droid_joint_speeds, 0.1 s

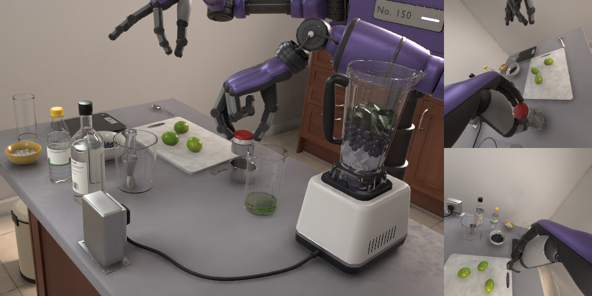R joints 75 57 -50 109 57 -89 65, 818 -441 305, 12 20 -97, 94 -34 5, 97, tips 33 57 223, 36 91 217, 8 268 178, -30 253 170, -67 216 148. L joints 84 19 -77 86 70 -64 17, 834 -42 156, 3 0 -100, -65 76 -1, 53, tips 26 -41 218, 42 -121 219, 11 -121 219, -18 -74 98, -39 -74 89. Torso joints 515. Camera 1731 846 682, -61 -67 -42, -76 65 8

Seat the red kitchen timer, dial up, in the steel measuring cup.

[0.03, -0.01, 0.01, -0.01, 0.02, -0.02, -0.01, 0.42, 0.000, 0.000, 0.000, 0.000, 0.000, 0.000, 0.000, 0.000, 0.000, 0.000, 0.000, 0.000, 0.000, 0.000, 0.000, 0.00, 0.03, -0.09, 0.05, -0.02, 0.08, 0.05, 0.77, 0.000, 0.000, 0.000, 0.000, 0.000, 0.000, 0.000, 0.000, 0.000, 0.000, 0.000, 0.000, 0.000, 0.000, 0.000, -0.021]
